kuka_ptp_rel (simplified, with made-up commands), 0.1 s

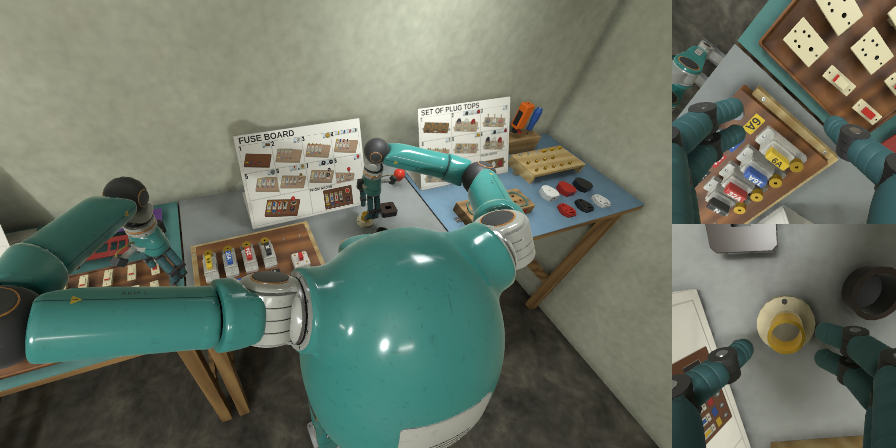R joints 67 49 -55 101 -104 97 65, 451 -169 61, 0 -1 -100, -100 6 0, 47, tips 0 -33 146, 12 32 146, -12 32 146. L joints 62 115 -59 123 -73 76 67, 300 440 172, 1 0 -100, 75 66 1, 61, tips 0 40 145, 12 -39 146, -12 -38 146. Torso joints 487. Base. Camera -278 267 856, 63 -28 -72, -35 -93 6

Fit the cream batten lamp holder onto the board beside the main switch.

R: PTP_REL {A1 -0.48, A2 -0.16, A3 -0.38, A4 -0.04, A5 -0.75, A6 -0.70, A7 -0.26}
R: GRIP(48.2)
L: GRIP(62.1)
